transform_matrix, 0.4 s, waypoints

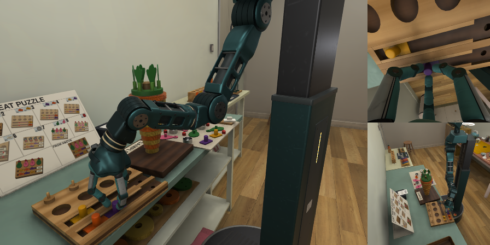R 141 523 814, 0 0 -100, -55 -84 0, 22, tips 0 -21 152, 15 9 152, -16 9 152. Base. Camera -354 741 1185, 69 -66 -30, -70 -72 -3
matrix: 0.838 -0.545 -0.004 0.141 -0.545 -0.838 -0.003 0.523 -0.002 0.005 -1.000 0.814; gripper: 0.022; thumb: 0.000 -0.021 0.152; index: 0.015 0.009 0.152; middle: -0.016 0.009 0.152
base: 0.000 0.000 0.000

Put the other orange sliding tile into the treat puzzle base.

matrix: 0.839 -0.545 -0.004 0.142 -0.545 -0.839 -0.002 0.523 -0.002 0.004 -1.000 0.825; gripper: 0.037; thumb: 0.000 -0.028 0.152; index: 0.023 0.013 0.152; middle: -0.023 0.013 0.152
